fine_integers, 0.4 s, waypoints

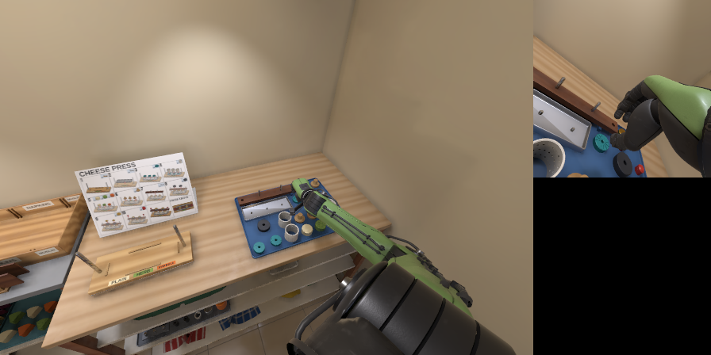R 519 -533 1008, 33 -29 -90, 84 -35 42, 26, tips 15 24 124, 24 63 126, 6 67 126, -10 40 67. Base. Head -38 41. Camera 115 -52 1644, 59 -46 -66, -61 -79 0
51886,-53261,100837,22719,14588,1754,2572,1494,2424,12450,2396,6330,12561,646,6660,12558,-951,4029,6668,0,0,0,-6608,7206

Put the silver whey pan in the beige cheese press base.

61649,-44636,94481,24528,16972,-3000,1230,1501,3344,12406,2344,5970,12509,650,6049,12537,-951,4029,6568,1,0,0,-6584,7217
